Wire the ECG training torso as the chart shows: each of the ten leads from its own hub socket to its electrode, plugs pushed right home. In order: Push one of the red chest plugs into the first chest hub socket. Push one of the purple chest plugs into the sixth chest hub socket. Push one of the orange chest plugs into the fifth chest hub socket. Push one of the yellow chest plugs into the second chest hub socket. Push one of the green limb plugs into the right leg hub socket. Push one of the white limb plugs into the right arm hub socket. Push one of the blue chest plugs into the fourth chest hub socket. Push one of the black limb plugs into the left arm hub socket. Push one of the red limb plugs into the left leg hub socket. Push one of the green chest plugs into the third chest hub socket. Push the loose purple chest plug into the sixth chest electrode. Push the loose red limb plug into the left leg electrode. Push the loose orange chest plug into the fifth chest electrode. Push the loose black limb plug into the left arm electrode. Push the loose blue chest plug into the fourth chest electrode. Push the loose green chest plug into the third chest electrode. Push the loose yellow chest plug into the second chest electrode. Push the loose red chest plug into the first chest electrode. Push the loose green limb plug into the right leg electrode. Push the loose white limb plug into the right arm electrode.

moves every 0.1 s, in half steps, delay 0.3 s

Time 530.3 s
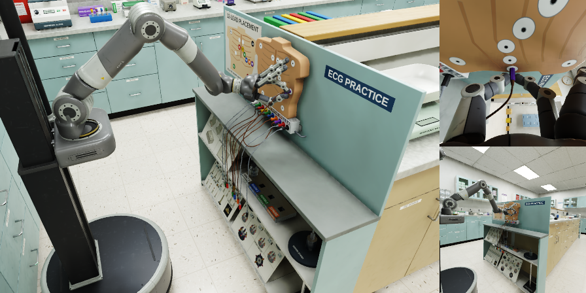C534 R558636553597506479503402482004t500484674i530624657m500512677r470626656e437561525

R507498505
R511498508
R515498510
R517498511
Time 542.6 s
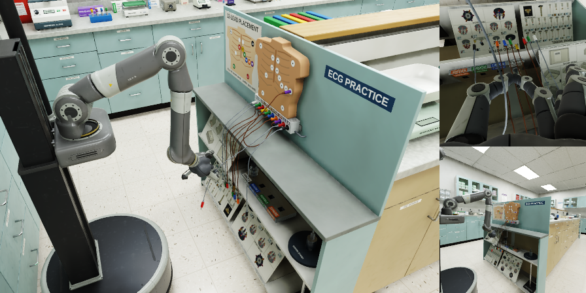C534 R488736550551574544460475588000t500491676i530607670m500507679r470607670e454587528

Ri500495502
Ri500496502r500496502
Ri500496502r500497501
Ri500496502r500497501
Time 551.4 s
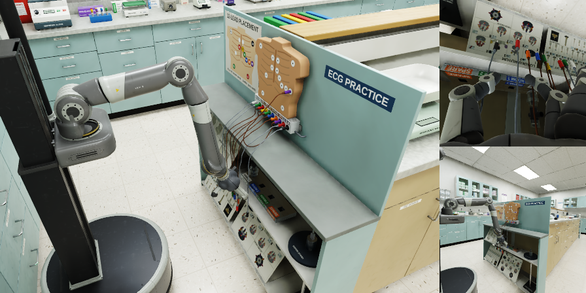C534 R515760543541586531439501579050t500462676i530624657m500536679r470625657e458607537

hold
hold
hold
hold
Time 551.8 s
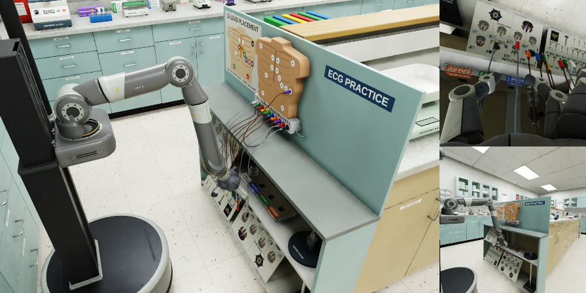C534 R515760543541586531439501579050t500462676i530624657m500536679r470625657e458607537

R497498499
R486494494
R474488489
R467484484
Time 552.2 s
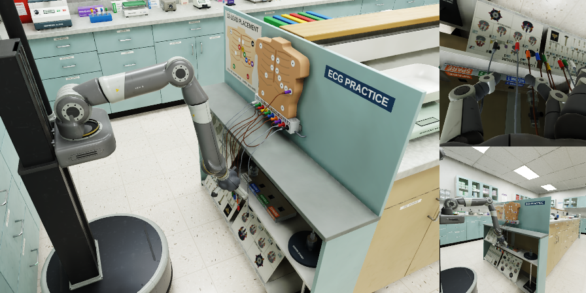C534 R515759543541586531439501579050t500462676i530624657m500536679r470625657e458607537

R464484483
R464484483
R462484484
R463484486
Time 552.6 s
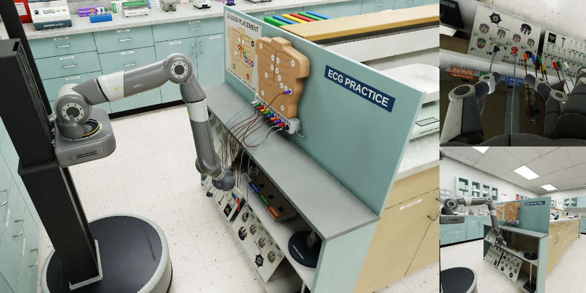C534 R508756539541586531439501579050t500462676i530624657m500536679r470625657e457603537

R465484485
R465486485
R470488486
R482492491
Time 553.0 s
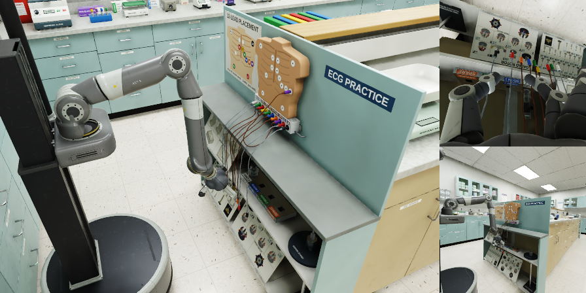C534 R500753536541586531439501579050t500462676i530624657m500536679r470625657e456598537

hold
hold
hold
R495506516500498500500t500509500m500491500
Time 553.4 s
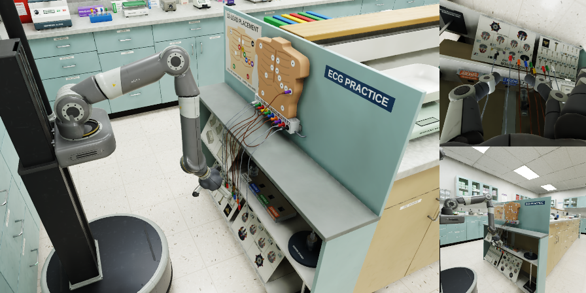C534 R495751534541586531439501579050t500462676i530624657m500536679r470625657e455596536

R490514532500496500500t500512500m500487500
R488518542500494500500t500512500m500488500
R487518545500492500500t500508498i500498502m500489497r500499501
R487518548500492500500t500503500i500501500m500497500r500500499
R488520549500494500500t500507498i500499501m500490497r500499501
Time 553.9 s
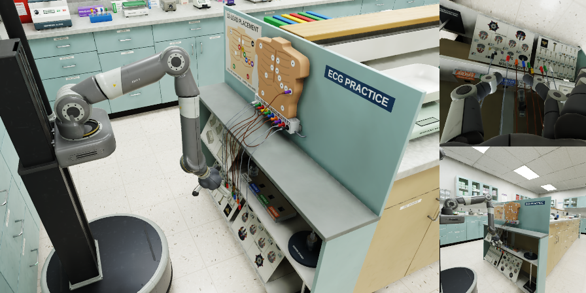C534 R494753539541586532437501578033t500470676i530624657m500527679r470625657e455598540

R489520549500494500500t500514495i500495504m500479492r500496503
R494518548499494498500t500500501i500501499m500502501r500503497
R497516551t500496502r500503497
R501516549500498500500i500503497
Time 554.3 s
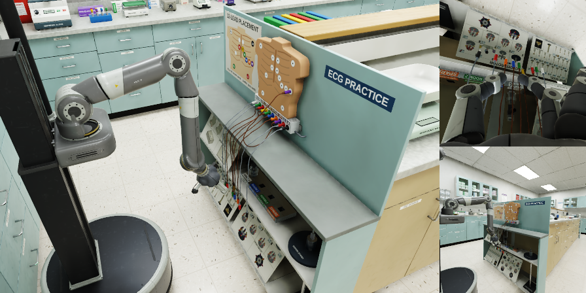C534 R491757549539586534433501574015t500478675i530623659m500516676r470622659e453602547

R507512544i500504496
R511508537i500504496
R507504521i500505496
R501502506i500505496
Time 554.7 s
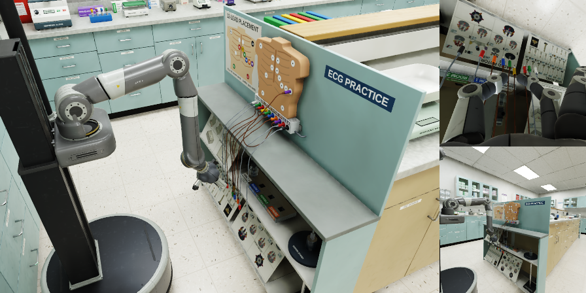C534 R491761560538586535431502572020t500477676i530621661m500520678r470624657e451605553

hold
Ri500501499
Ri500501499
hold
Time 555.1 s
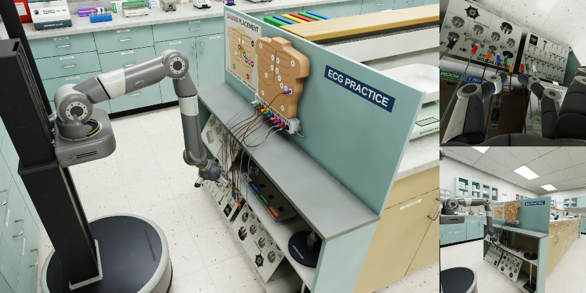C534 R492762564538586535431502572021t500476676i530624658m500521678r470624657e451606555

hold
R508510485501496502500i500502498
R517522468500494504500
R529534448501490506500
R539542437502486508500
R542550426503484510500
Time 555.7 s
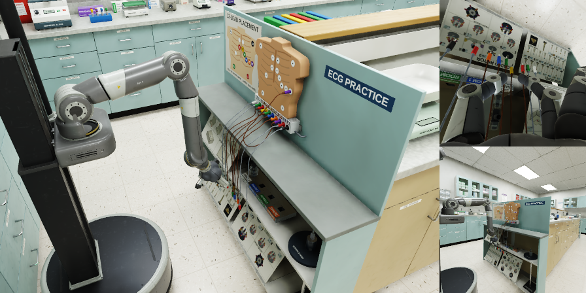C534 R494764561536586536429501570021t500476676i530623659m500521678r470624657e453608551

R543552423503484510500e528558420
R541548431501486511500
R536540445500488509500
R533528472500492504500
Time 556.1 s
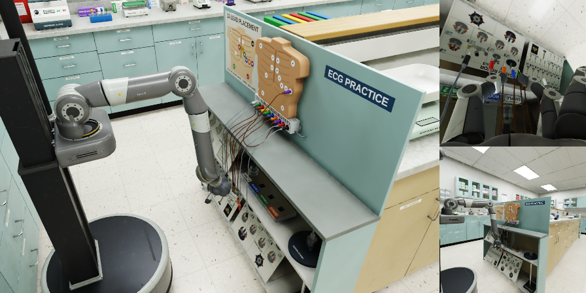C534 R503775546526588541421495562021t500476676i530623659m500521678r470624657e460620533

R530518502501496502500
R529510521500498500500
R525508525
R522506525
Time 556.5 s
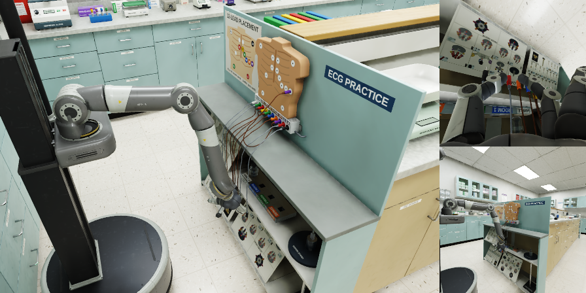C534 R510782539519588543418490556021t500476676i530623659m500521678r470624657e462630527

R520504521
R512502514
R503500505500500500500
hold
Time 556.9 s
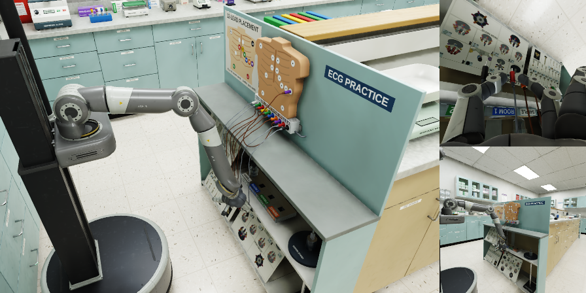C534 R515783544519588543418490556021t500476676i530623659m500521678r470624657e461634530

hold
hold
hold
R498500501502500490500t500505500i500502498m500495500
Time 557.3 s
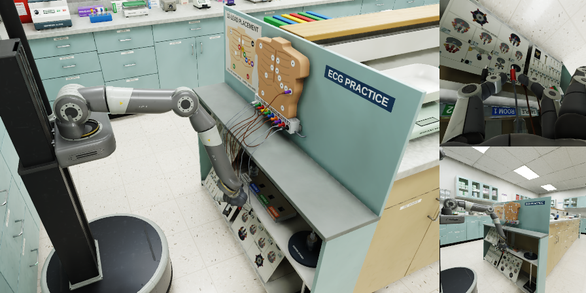C534 R516783545519588543418490556021t500476676i530623659m500521678r470624657e461634530

R496498500501500481500
R495498498500500487500t500505500m500494500
Rt500505500m500494500
Rt500505500m500494500
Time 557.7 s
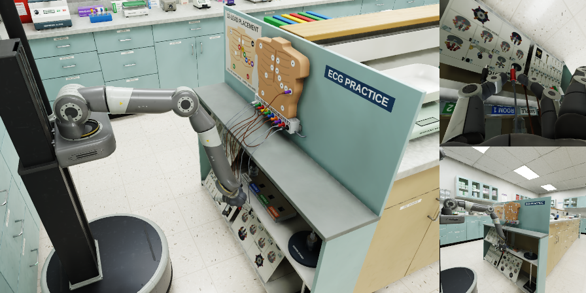C534 R515783545525587543417496556015t500479676i530622659m500518678r470624657e461633529

Rt500501500m500498499
Rt500512495i500501499m500481491r500497503
Rt500523489i500497502m500465481r500493506
Rt500530485i500494505m500456473r500493506
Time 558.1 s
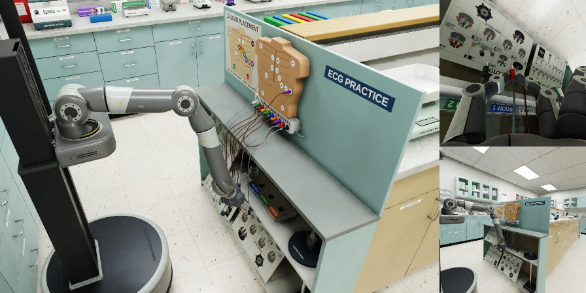C534 R515783545526586543417498556009t500482676i530622660m500515679r470624657e461632528

Ri500493506r500492506
Rt500528485i500495504r500492506
Ri500495503m500457474r500492506
Ri500496503r500492505
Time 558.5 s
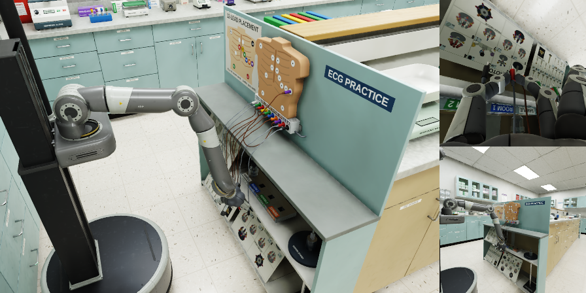C534 R515783545526586543417498556005t500485675i530614666m500513678r470617663e461632528

Rr500492505
R499498498i500501499r500492505
R490492485r500492505
R475482470502502499500
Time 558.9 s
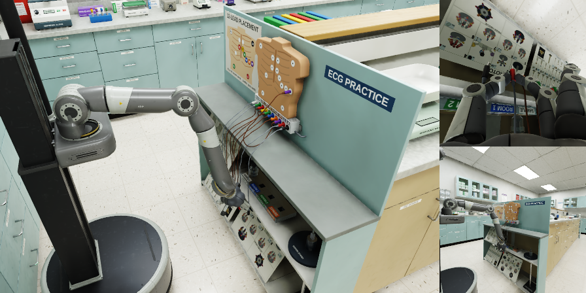C534 R515783545526586543417498556005t500485675i530607671m500513678r470607670e461632528

R457460466504508500500
R443440473506516503500
R440424493512524505500
R439418512514530506500
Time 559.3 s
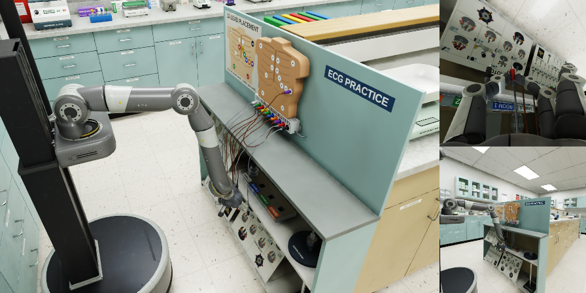C534 R510778540528586543419497558005t500485675i530603673m500513678r470599675e462626525

R440416523515532508500
R441416526515532508500
R446418526517532507500
R452420525517532507500
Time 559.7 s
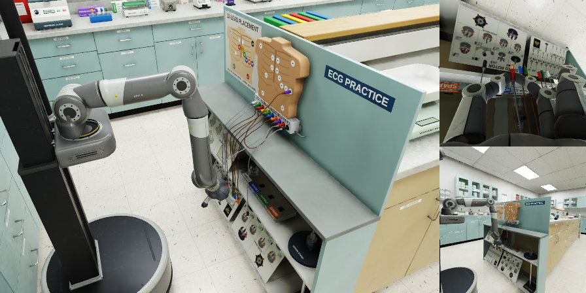C534 R497761541534583544434488574005t500485675i530603673m500513678r470599675e461606522

R468424526518534504500
R482430525518534500500
R492436523517532498500
R500440521517532498500
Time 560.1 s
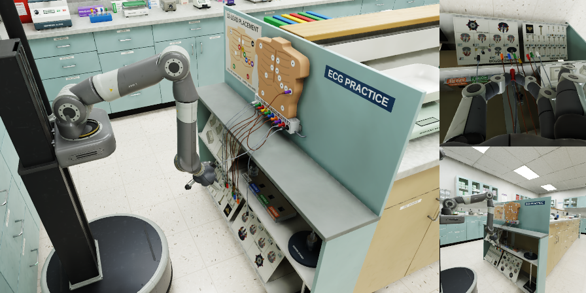C534 R487743546543579544456476586005t500485675i530603673m500513678r470599675e456589520

R504442520519532497500
R505442522518532495500
R506442520518534495500
R506442520518534495500
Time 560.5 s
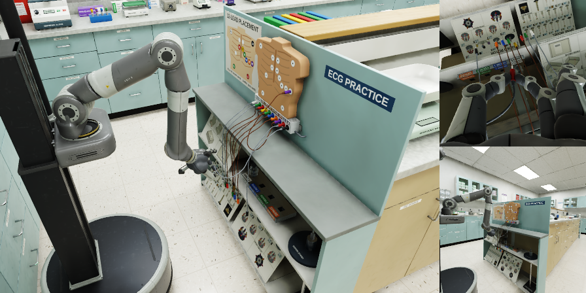C534 R486729551555572542478464591005t500485675i530603673m500513678r470599675e452580518

R506444520516532496500
R507444521516532496500
R507444521518534495500
R506442520518534495500
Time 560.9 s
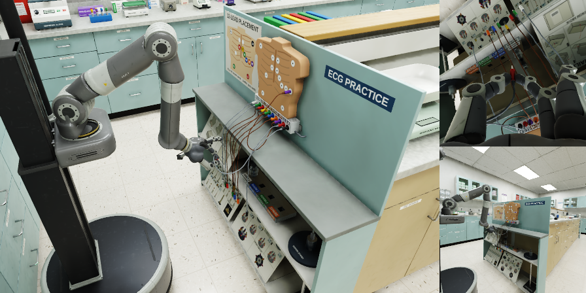C534 R488716555567566535500453588005t500485675i530603673m500513678r470599675e447572519

R506442520515532494500
R507442521515532494500
R508444520518532495500
R510444519519532492500
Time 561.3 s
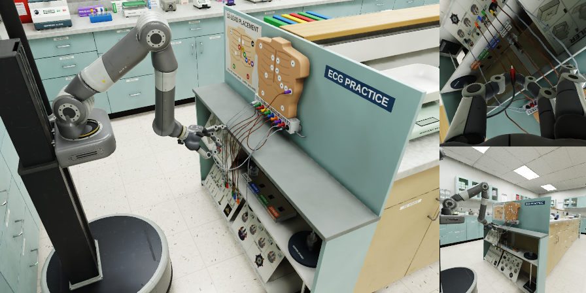C534 R489703559576560524520442579005t500485675i530603673m500513678r470599675e441565523

R515446515521528489500
R517452511522524486500
R522458504525522483500
R524464503526518482500
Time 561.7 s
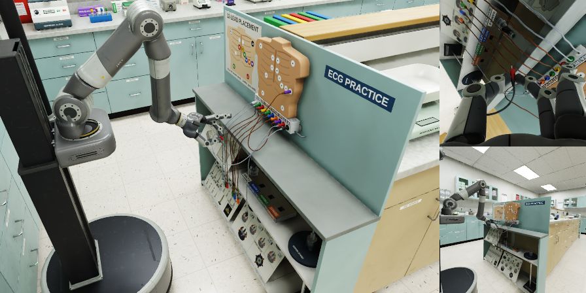C534 R492690563584553514534429562005t500485675i530603673m500513678r470599675e435558527

R525466500526516480500
R526466498526516477500e523524501
R526470498526516477500e526528502
R526470498527516479500e522528504
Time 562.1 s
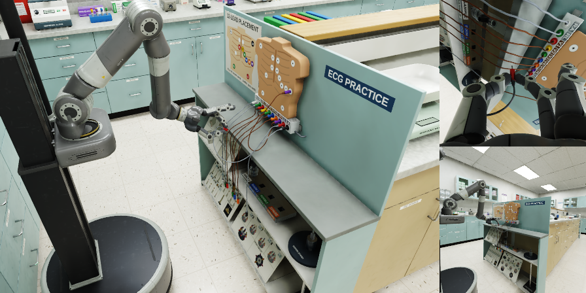C534 R497681563592539510532415542005t500485675i530603673m500513678r470599675e436560528

R527470499527516479500
R529468499526516477500
R530468498526516477500
R535468498525516478500
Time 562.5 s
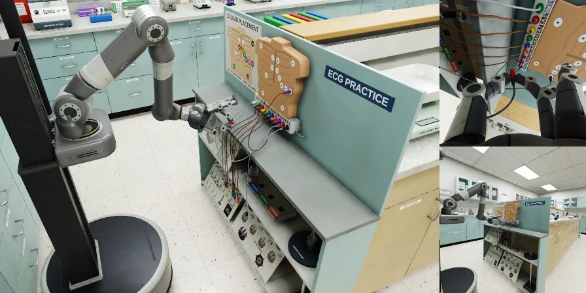C534 R503673563597522504521404519005t500485675i530603673m500513678r470599675e440564528

R550470496524516481500
R566470497520514483500
R579476495514510488500e516518487
R584482492510506493500
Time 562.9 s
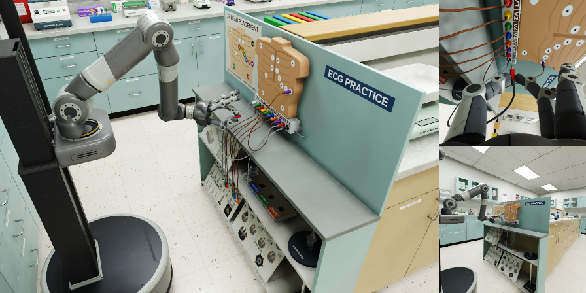C534 R512666562600507495507400497005t500485675i530603673m500513678r470599675e443569530

R584486492506502495500
R580490494503500496500
R577494496502500499500
R569496498
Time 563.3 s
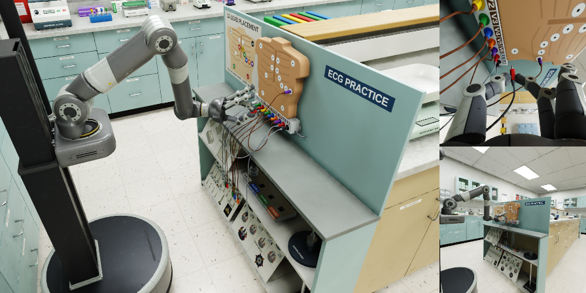C534 R530661560599500489499401488005t500485675i530603673m500513678r470599675e446572528

R554500503e511516492
R540502508
R522500507
R505500502
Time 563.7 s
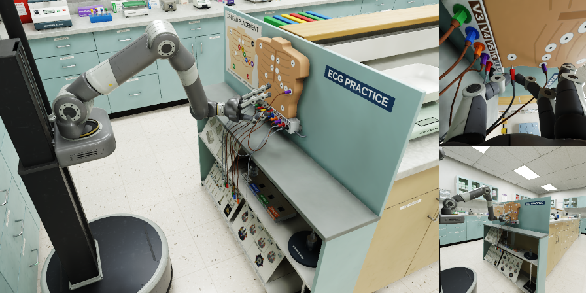C534 R546661560599499488498401488005t500485675i530603673m500513678r470599675e449576526

hold
hold
hold
hold
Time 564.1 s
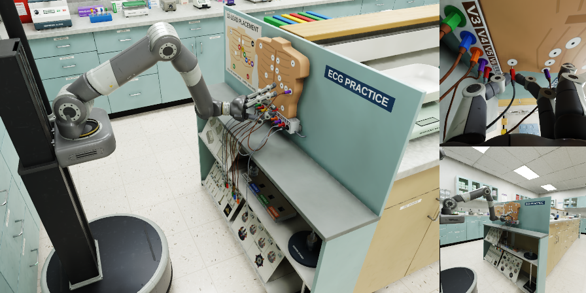C534 R548661561599500489498401488005t500485675i530603673m500513678r470599675e449577526

Rt500527486i500507496m500457473r500504497
Rr500513492
Ri500506496r500516490
Ri500509494r500516489
Ri500509493r500514489
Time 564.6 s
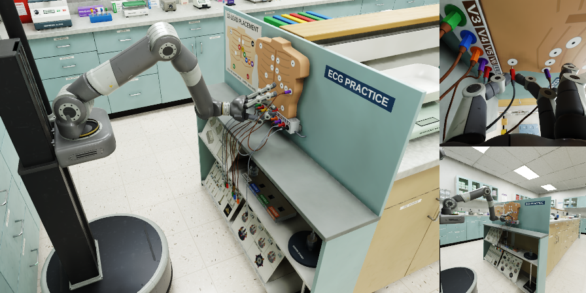C534 R548661561599500489498401488005t500485675i530608671m500513678r470603672e449577526

Ri500507494r500512490
Ri500506495
hold
hold
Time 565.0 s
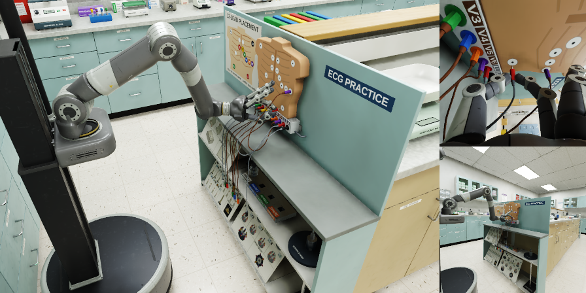C534 R548661561599500489498401488005t500485675i530614666m500513678r470623659e449577526

R503500501501500497500
R506500503
R509500504500498496500
R509498504
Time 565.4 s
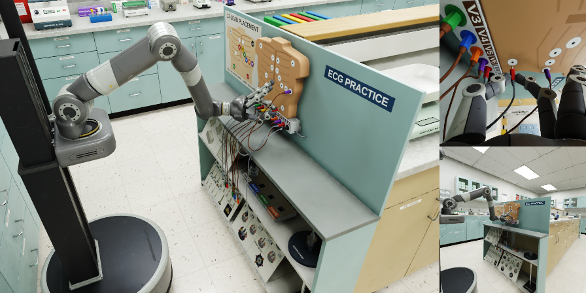C534 R548661561599499489498401487005t500485675i530617664m500513678r470626656e449577526

R509500504
R510500506
R510500506
hold
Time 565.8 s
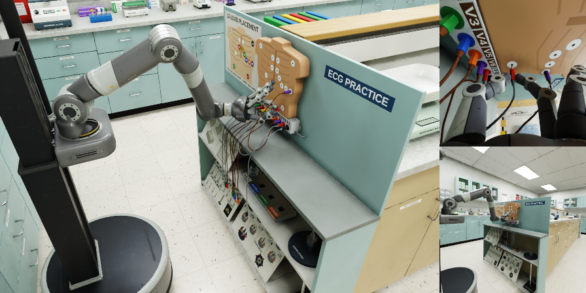C534 R550660562599497490496401487005t500485675i530617664m500513678r470626656e450579527

hold
hold
R505500502
R509500504
R513500507
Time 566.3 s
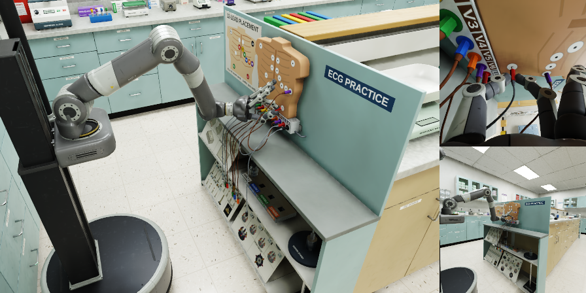C534 R551661562599497490496401487005t500485675i530617664m500513678r470626656e450579527

R513500507
R514500509
R518500509
R518498509
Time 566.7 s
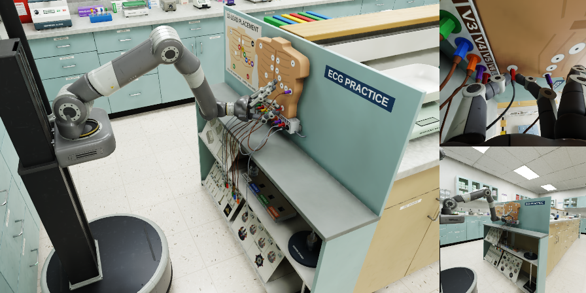C534 R552661563599497489496401488005t500485675i530617664m500513678r470626656e451580528

hold
hold
hold
R507500505t500514494m500476489
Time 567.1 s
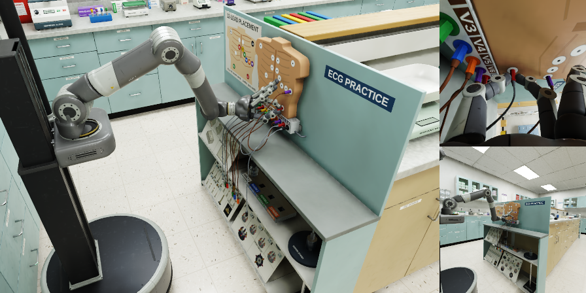C534 R554661563599497489496401487005t500486675i530617664m500514678r470626656e451581528

R505500504t500501500i500501500m500499500
R504500503t500498500m500501500
R499498503t500497500m500501500
R480496504t500496500i500499501m500502500
R455496505t500493500i500502499m500506499
R427500507496498500500i500505496r500499501
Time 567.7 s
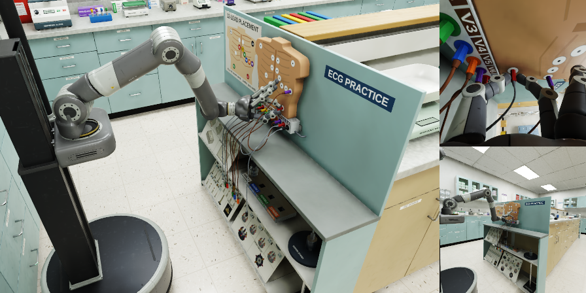C534 R554661563599497490496401487010t500483675i530617664m500517679r470626656e451580528

R408504510489498501500t500496501i500506495m500503500e485478506
R397506514483498502500m500501500e484478513
R393508516480496504500i500504497e482480521
R396516516475494504500e484486526
